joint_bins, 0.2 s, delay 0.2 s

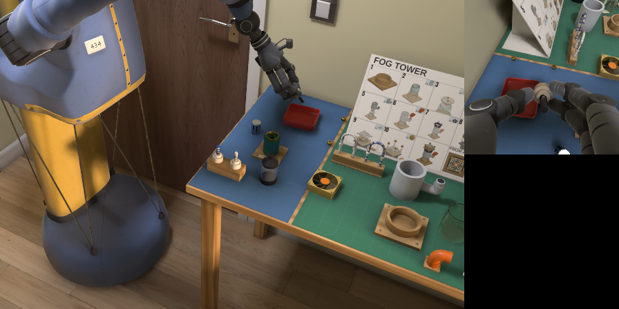R joints 129 -5 -116 113 -56 -14 -78, 705 250 159, 61 18 -77, 27 -96 0, 21, tips 0 -23 176, 15 21 178, -15 21 178. Torso joints 551. Base. Camera 1231 -1044 1059, -38 66 -65, 85 53 4

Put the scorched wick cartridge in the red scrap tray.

119 110 123 120 118 109 145 11 128 128 128 128 128 128 128 128 128 128 128 128 128
